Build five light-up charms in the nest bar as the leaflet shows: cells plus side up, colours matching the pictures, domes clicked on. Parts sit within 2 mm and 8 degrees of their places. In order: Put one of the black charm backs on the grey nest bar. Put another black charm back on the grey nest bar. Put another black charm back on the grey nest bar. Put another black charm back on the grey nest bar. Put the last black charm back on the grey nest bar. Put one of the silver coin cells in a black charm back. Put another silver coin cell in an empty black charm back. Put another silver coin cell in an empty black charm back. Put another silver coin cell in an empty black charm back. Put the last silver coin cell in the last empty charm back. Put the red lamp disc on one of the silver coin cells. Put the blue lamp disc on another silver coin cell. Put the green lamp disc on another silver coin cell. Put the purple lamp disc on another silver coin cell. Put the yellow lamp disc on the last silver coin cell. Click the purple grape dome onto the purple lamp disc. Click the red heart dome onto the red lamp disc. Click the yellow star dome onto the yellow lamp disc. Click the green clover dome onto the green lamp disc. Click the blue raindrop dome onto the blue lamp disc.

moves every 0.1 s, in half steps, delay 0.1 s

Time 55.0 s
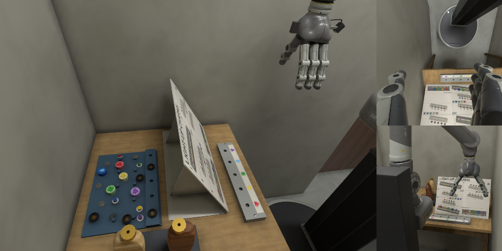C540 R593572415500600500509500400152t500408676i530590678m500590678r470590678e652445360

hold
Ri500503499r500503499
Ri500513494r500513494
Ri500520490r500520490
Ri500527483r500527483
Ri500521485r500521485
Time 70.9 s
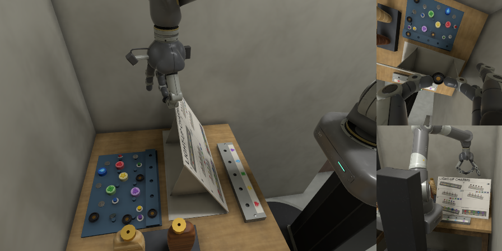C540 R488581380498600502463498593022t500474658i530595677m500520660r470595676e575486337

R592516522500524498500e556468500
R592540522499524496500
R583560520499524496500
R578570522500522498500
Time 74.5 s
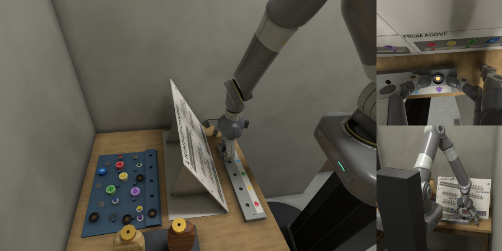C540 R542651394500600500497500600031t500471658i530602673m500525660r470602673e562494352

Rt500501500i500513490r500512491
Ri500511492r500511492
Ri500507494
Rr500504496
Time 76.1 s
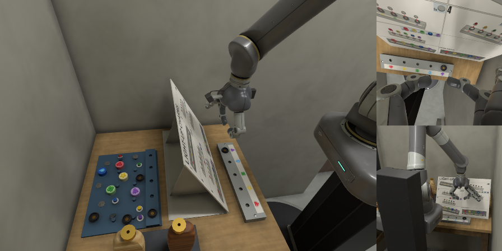C540 R536612385496600500470499595031t500472657i530625657m500526660r470623658e596474344

R453416454500464502500
R445420452500464502500
R436428452499466502500
R424440451499464502500
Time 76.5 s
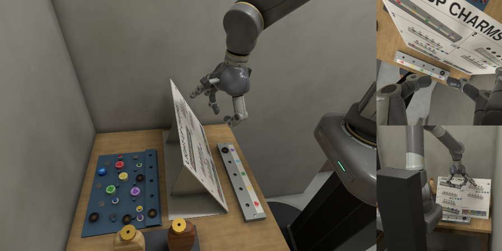C540 R526593375493600499446497584031t500472657i530625657m500526660r470623658e609470347

R414452454499462504500
R408466455497462505500
R406478455497464505500
R402494456497464505500
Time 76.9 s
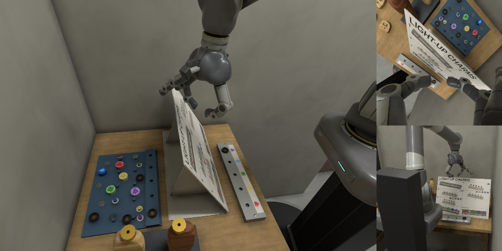C540 R508582364491600496425495566031t500472657i530625657m500526660r470623658e601472342

R402508456497464505500
R405522458495464505500e420546477
R408534455495464505500
R416548453495464505500
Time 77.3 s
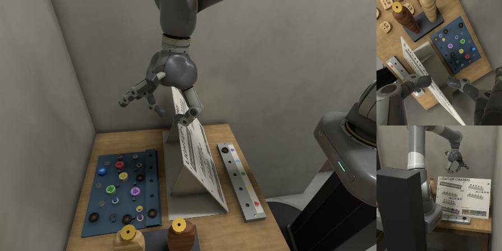C540 R486583355490599492409495542031t500472657i530625657m500526660r470623658e583481335

R426562453495464505500
R443574453495464505500
R459584452495466505500
R480592453495468505500
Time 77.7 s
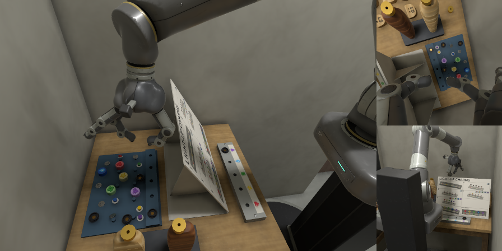C540 R470596344492599486401494515031t500472657i530625657m500526660r470623658e566494334

R495598456495468505500
R510598458495470505500
R524596463495470503500e480524495
R533594467497472503500
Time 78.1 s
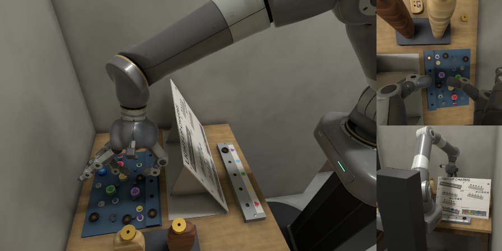C540 R468617334494598481401492490031t500472657i530625657m500526660r470623658e558502334

R536590472497474503500
R531576482497480503500
R522562490498486500500
R513546495498492500500
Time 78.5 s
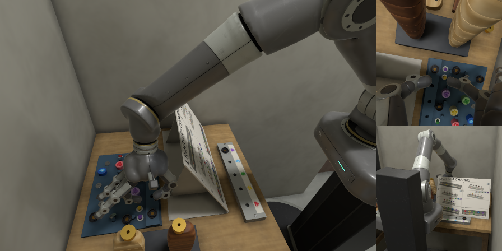C540 R475637328497597478405490471031t500472657i530625657m500526660r470623658e554507334

R504532499
R500514500
hold
hold
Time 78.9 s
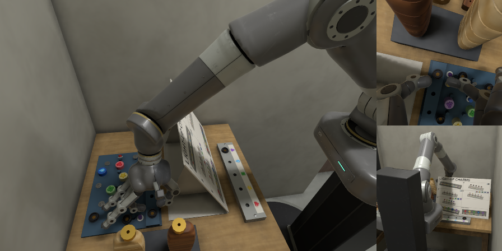C540 R477644327497597477406490467031t500472657i530625657m500526660r470623658e551511335

hold
R500506500500502500500
R500514500500506500500
R501520498500508500500
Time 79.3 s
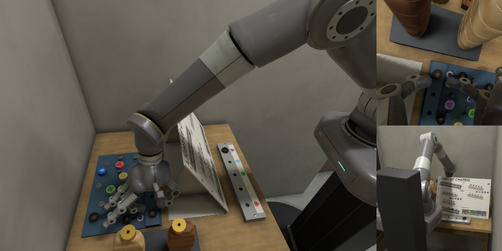C540 R477645327497597477406490469031t500472657i530625657m500526660r470623658e551511335

R501524498500510500500
R500522500
R500520500
R500516500
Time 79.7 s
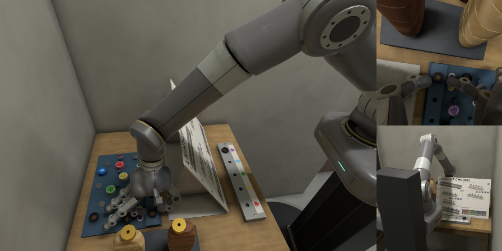C540 R477650326496597477404490474031t500472657i530625657m500526660r470623658e550513334

R500510500
R500504500
Rt500503501m500496500r500501498
Rt500504501m500495500
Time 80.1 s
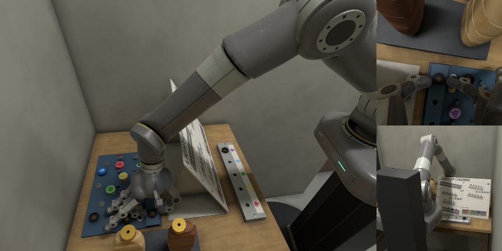C540 R477652326496597477404490474029t500473657i530625657m500525660r470623659e549515334

Rm500495500
Rt500503501m500495500
Rm500496500
Rt500498500m500499499
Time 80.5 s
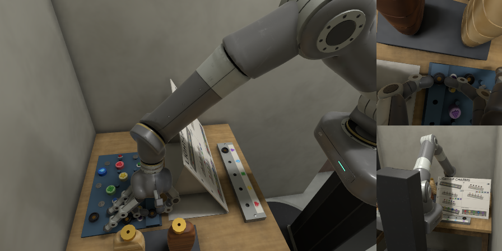C540 R477652326496597477404490474021t500476657i530625657m500520660r470619662e549515334

Rt500500499i500497503m500496497r500503497
Ri500494505r500501499
R500502500t500502500i500493506m500495499r500499500
R500494500t500503500i500492506m500495499r500499500
R500484500i500492506m500494499r500499500
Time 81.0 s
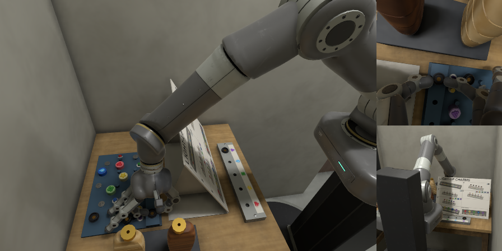C540 R477652326496597477404490474021t500475656i530620661m500519659r470616664e549515334

R500474500t500505499i500492506m500493498r500501500
R500470500i500492505r500501500
R500474500t500504498i500492505m500496498r500499500
R500480500t500504498i500493504r500499501
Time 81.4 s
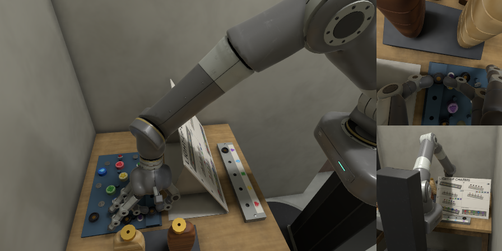C540 R477647326496597477404490474020t500475658i530610668m500519660r470613667e551512334

R500488500i500495503
hold
hold
hold
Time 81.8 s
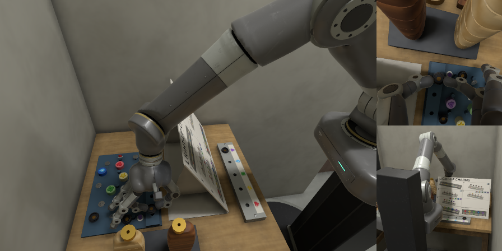C540 R476644326496597477404490474020t500476658i530603672m500519660r470610669e552510334

R500486502500498500500e506496492
R498470500502494500500e511488493
R494452500502488500500e513482501
R490436502502482500500e516478504
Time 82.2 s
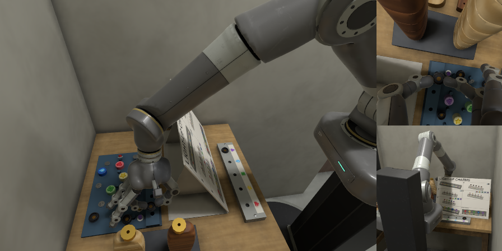C540 R476640326497597478405490471020t500476658i530603673m500519660r470610669e553509333

R486420503502478500500m500495498e518476506
R486406501502474500500t500504498i500497501m500494498r500501499
R491400504502470500500t500505497i500495502m500493497r500499500
R496398507501468498500t500506497i500495502m500492496
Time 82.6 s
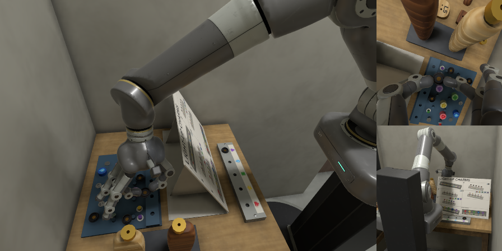C540 R474621327500598479412490454020t500476658i530600673m500519660r470609670e557503335

R506400507503468497500i500496502m500491496r500501499
R518400508504468499500t500507497r500503498
R533404508504466499500i500498501
R546410509504464499500m500490495
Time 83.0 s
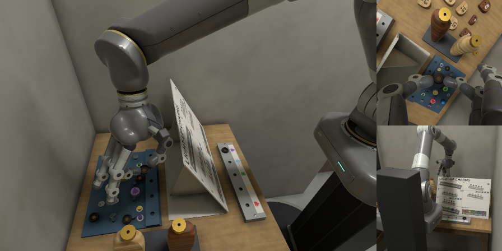C540 R477596329506598483429492430020t500476658i530596676m500519661r470604673e566493339

R561420505502464500500
R573432504502466500500e564452507
R585454501504466499500
R591480500504466499500
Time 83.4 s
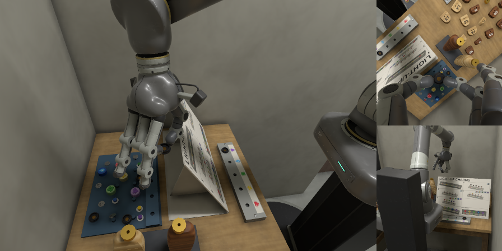C540 R491582330508599486447492416020t500476658i530595676m500519661r470604673e577484341

R593508499503466497500
R593532501503468497500
R589552500504468499500
R581564500502468501500
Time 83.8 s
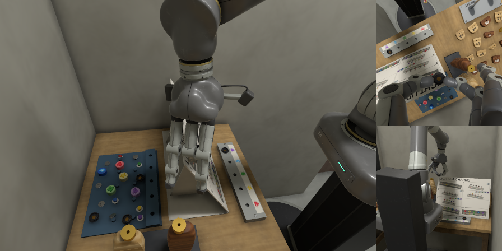C540 R511585330511599490470494405020t500476658i530595676m500519661r470604673e591476344

R573572502502470501500
R567576504502472500500
R565578504502472500500
R564580507502476501500
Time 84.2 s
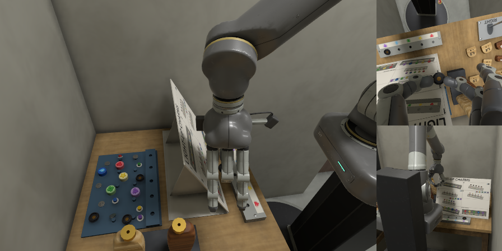C540 R529604331512599495496496400020t500476658i530595676m500519661r470604673e597473345

R562582507500488502500
R560582508
R556582509500500500500
R554580509e469514483
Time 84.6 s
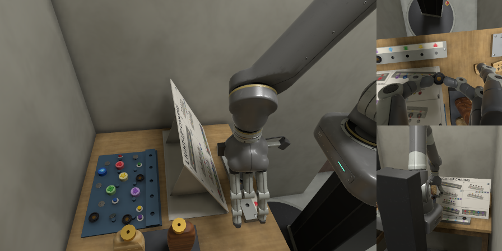C540 R541621332512599496501496400020t500476658i530595676m500519661r470604673e594474344

R548570509
R539560509
R529546507
R517536504
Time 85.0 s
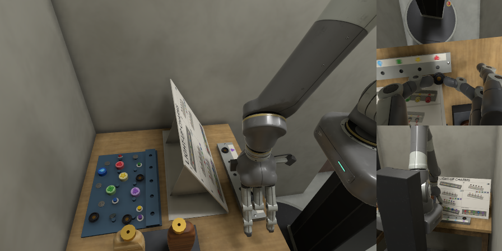C540 R551636334512599497501496400020t500476658i530595676m500519661r470604673e587478341

R509530502
R502524501t500505497i500499501m500493497
R500512500t500503498i500501500m500496498r500504497
Ri500503499r500506496
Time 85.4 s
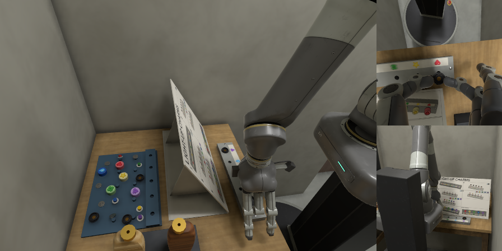C540 R552642334512599497501496400020t500476658i530595676m500519661r470604673e581481340

Ri500505498r500507495
R500500500i500505497
R500502500
R500508500
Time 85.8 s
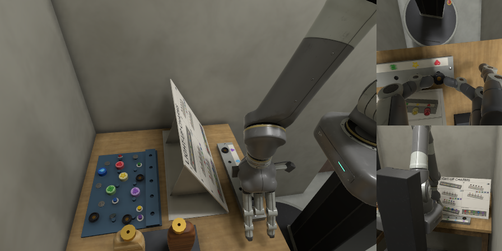C540 R552642334512599496502496400020t500476658i530600674m500519661r470606672e581482340

R500516500
R500522500
R500524500
R500520500
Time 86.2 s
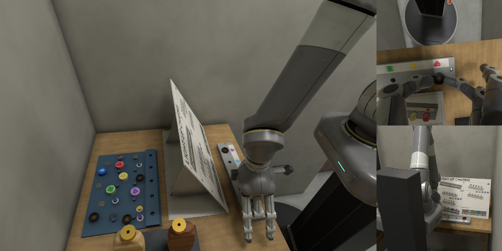C540 R552646334512599497502496400020t500476658i530601673m500519661r470606672e577484340

R500516500
R500512500
R500510500t500502499i500501500m500496499r500505497
Rt500501500m500499500r500502499
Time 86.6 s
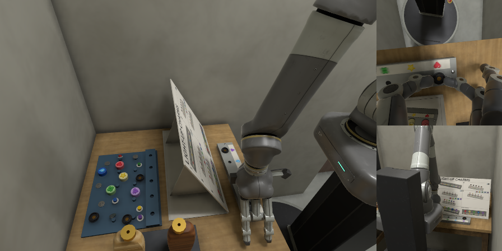C540 R552650334512599497502496400020t500476658i530601673m500519661r470606672e574486340

Rt500499500i500499500m500501500r500499500
Rt500498500i500499500m500503500r500499501
Rt500496500m500504500
Rt500495500i500507496m500507500r500505497
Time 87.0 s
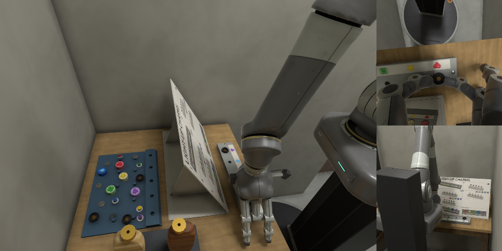C540 R552650334512599496502496400023t500475658i530601673m500521661r470606671e573487340

Rt500497500i500515491m500505500r500511492
R500500500i500518489
Ri500514490
Ri500508493r500505496
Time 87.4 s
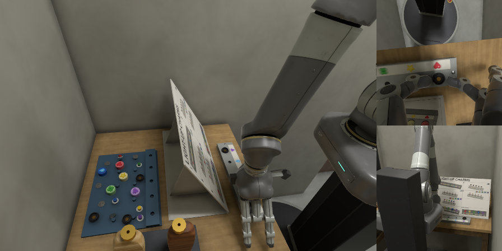C540 R552650334512599496502496400032t500471658i530618663m500526661r470614666e573487340

Ri500504496r500505496
Ri500505496r500505496
Rr500505496
Ri500505496r500505496
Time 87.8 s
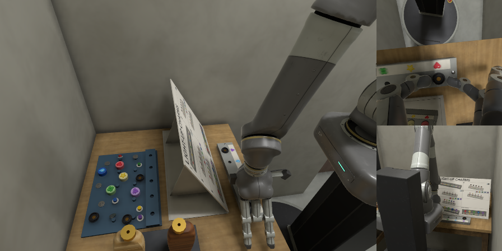C540 R552650334512599496502496400032t500471658i530620661m500527661r470617664e573487340

Ri500504496r500505496
R500498500i500502498r500505495
R500488500
R498476500r500504496
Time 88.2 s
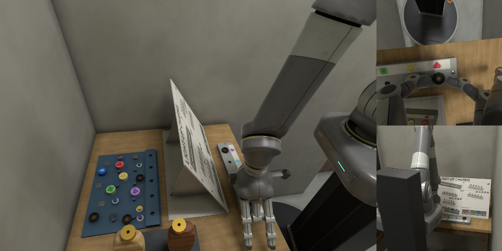C540 R552650334512599496502496400032t500471658i530624657m500527661r470621660e573487340

R490464502
R478452503
R468438506e546472503
R461426508e551470506
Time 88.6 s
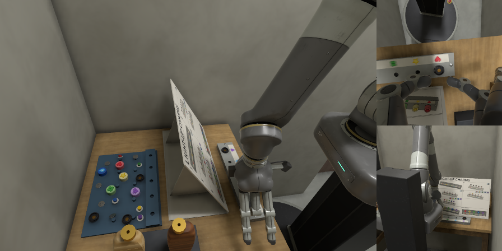C540 R549640335511599496502496400032t500471658i530625657m500527661r470621660e580482341

R452416508e549472515
R447410511e546476517
R444410514r500505496e537482515
R442412515e526486512
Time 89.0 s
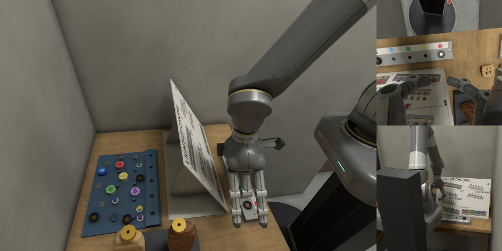C540 R538621337511599496502496400032t500471658i530625657m500527661r470621660e591476344

R437414514r500503497
R435416514
R430420516
R425424515
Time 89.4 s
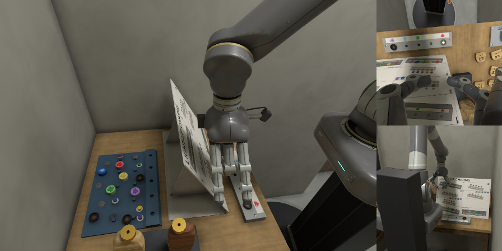C540 R525602340511599496502496400032t500471658i530625657m500527661r470625657e596473346

R419432514
R413440514
R406452511
R400466511
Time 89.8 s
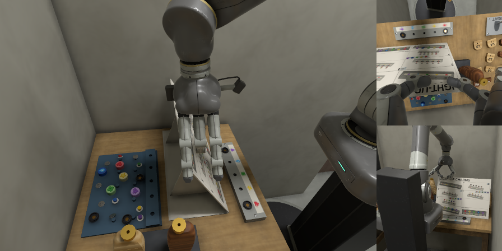C540 R506587343511599496502496400032t500471658i530625657m500527661r470625657e590476347

R394486506
R393504502
R394522498e414568487
R397536493499498504500
